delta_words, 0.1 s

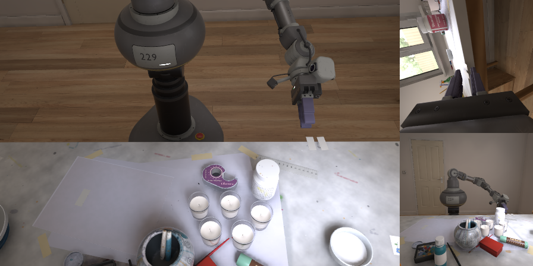R 268 619 549, -3 35 -94, 1 94 35, 22. Camera 637, -4 77 64, 100 5 0

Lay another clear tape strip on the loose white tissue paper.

R right 2 down 1 tipaway 0
